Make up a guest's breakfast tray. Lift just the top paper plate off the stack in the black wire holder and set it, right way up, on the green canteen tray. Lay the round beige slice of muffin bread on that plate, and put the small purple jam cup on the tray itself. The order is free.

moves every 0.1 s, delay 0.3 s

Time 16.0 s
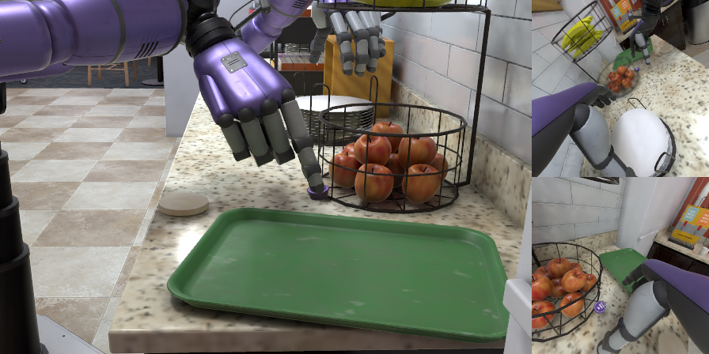C518 R514576502535593514536500407122t526481716i527682717m511576630r483571616l463568605e388519443 L544551629501600498471502596168t525543701i537294701m507293702r478292696l451297664e476554731

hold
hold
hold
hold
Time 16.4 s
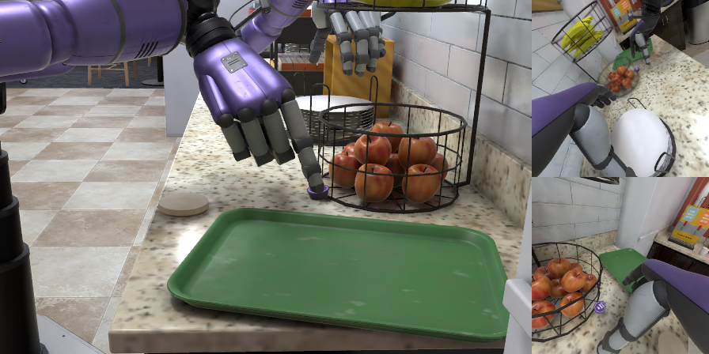C518 R514576502535593514536500407122t526481716i527682717m511576630r483571616l463568605e388519443 L544551629501600498471502596168t525543701i537294701m507293702r478292696l451297664e476554731

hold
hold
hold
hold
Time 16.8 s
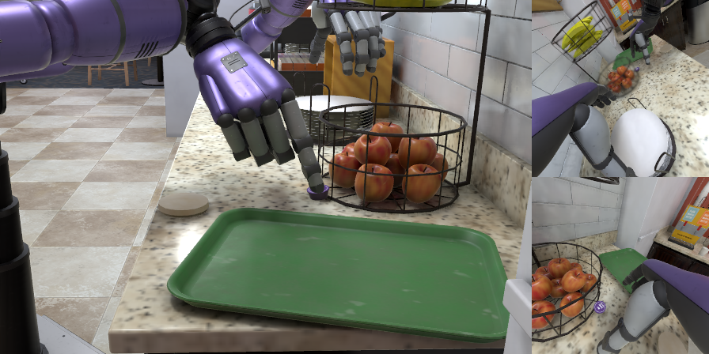C518 R514576502535593514536500407122t526481716i527682717m511576630r483571616l463568605e388519443 L544551629501600498471502596168t525543701i537294701m507293702r478292696l451297664e476554731

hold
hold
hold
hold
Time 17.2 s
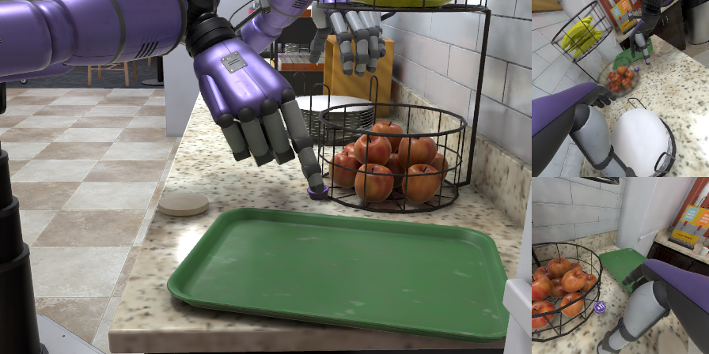C518 R514576502535593514536500407122t526481716i527682717m511576630r483571616l463568605e388519443 L544551629501600498471502596168t525543701i537294701m507293702r478292696l451297664e476554731

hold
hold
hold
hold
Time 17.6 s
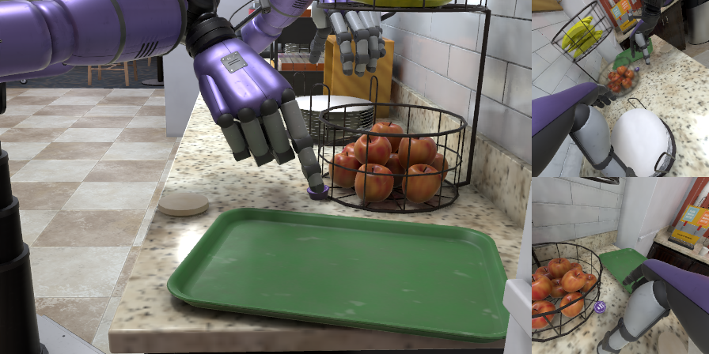C518 R514576502535593514536500407122t526481716i527682717m511576630r483571616l463568605e388519443 L544551629501600498471502596168t525543701i537294701m507293702r478292696l451297664e476554731

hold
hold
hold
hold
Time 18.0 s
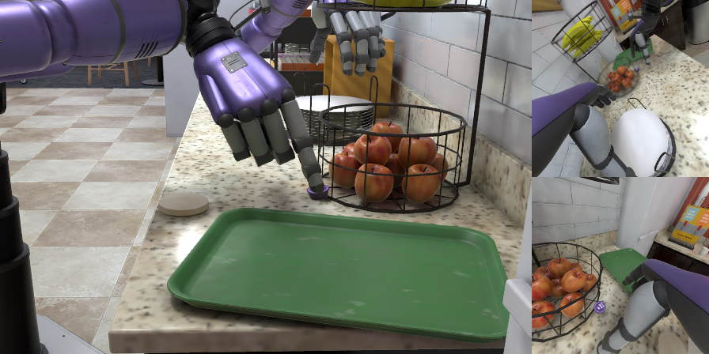C518 R514576502535593514536500407122t526481716i527682717m511576630r483571616l463568605e388519443 L544551629501600498471502596168t525543701i537294701m507293702r478292696l451297664e476554731

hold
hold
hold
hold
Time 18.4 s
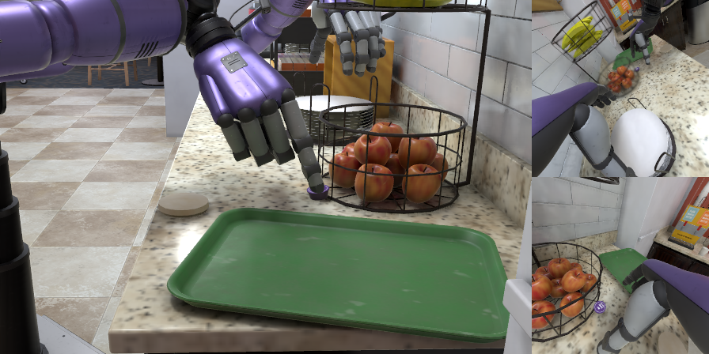C518 R514576502535593514536500407122t526481716i527682717m511576630r483571616l463568605e388519443 L544551629501600498471502596168t525543701i537294701m507293702r478292696l451297664e476554731

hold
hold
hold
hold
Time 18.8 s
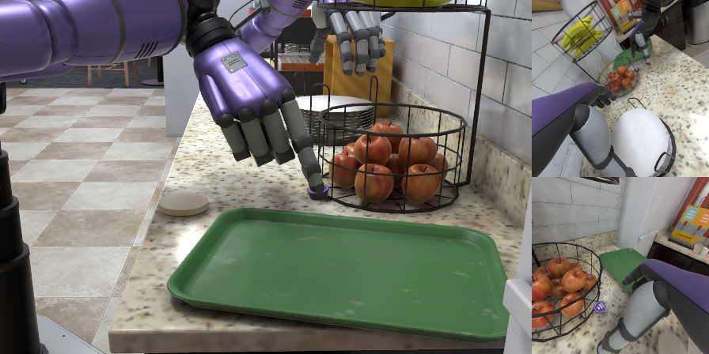C518 R514576502535593514536500407122t526481716i527682717m511576630r483571616l463568605e388519443 L544551629501600498471502596168t525543701i537294701m507293702r478292696l451297664e476554731

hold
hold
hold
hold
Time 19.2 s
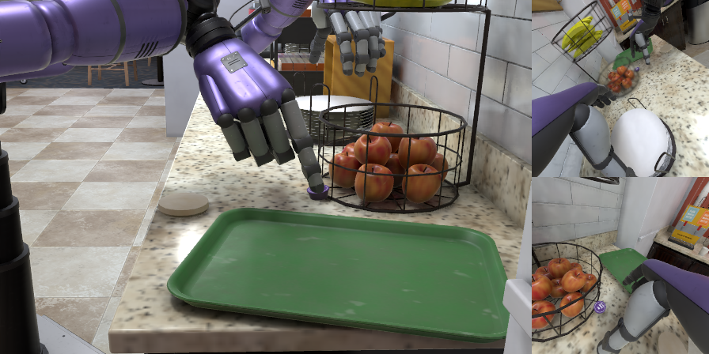C518 R514576502535593514536500407122t526481716i527682717m511576630r483571616l463568605e388519443 L544551629501600498471502596168t525543701i537294701m507293702r478292696l451297664e476554731

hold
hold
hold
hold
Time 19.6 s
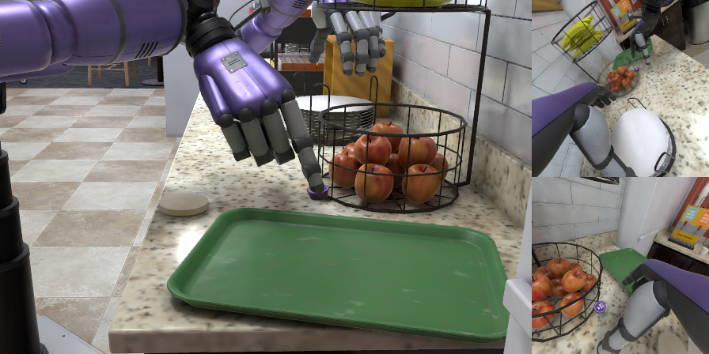C518 R514576502535593514536500407122t526481716i527682717m511576630r483571616l463568605e388519443 L544551629501600498471502596168t525543701i537294701m507293702r478292696l451297664e476554731

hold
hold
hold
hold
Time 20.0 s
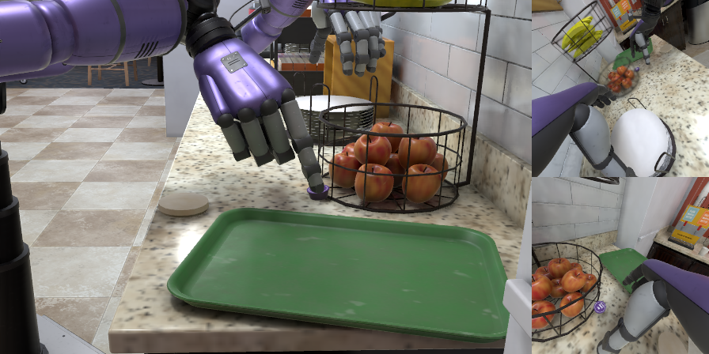C518 R514576502535593514536500407122t526481716i527682717m511576630r483571616l463568605e388519443 L544551629501600498471502596168t525543701i537294701m507293702r478292696l451297664e476554731

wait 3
R501501502t500514502i499486502
R503503502t500519502i499481502
R504504503t500517501i500484501e503501505
R503503503t500512500i500488500e503495504
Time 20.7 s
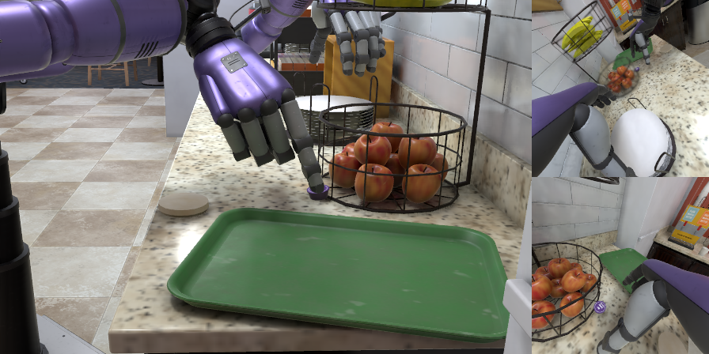C518 R515577503535593514536500407117t526484716i527679718m511576630r483571616l463568605e388519443 L544551629501600498471502596168t525543701i537294701m507293702r478292696l451297664e476554731

R503502503t500512500i500488500e503495504
R503502503t500515500i500488500e503496504
R503503503t500513500i500488500e503498504
R503503502t500511500i500488500
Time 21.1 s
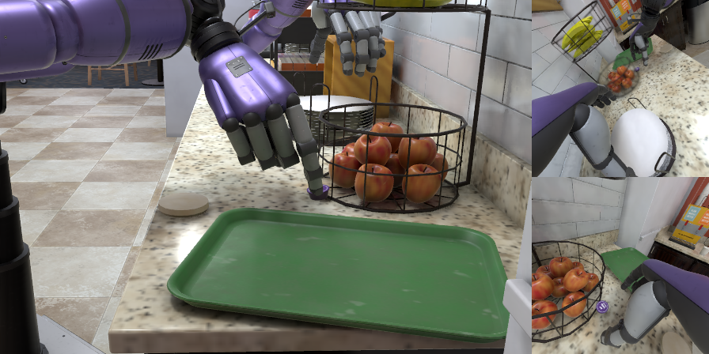C518 R517579503535593514536500407085t526505718i526657719m511576630r483571616l463568605e389517445 L544551629501600498471502596168t525543701i537294701m507293702r478292696l451297664e476554731

R504503502t500510500i500488500
R504503502t500510500i500488500
R503503503t500510500i500488500
R503503503t500509500i500488500
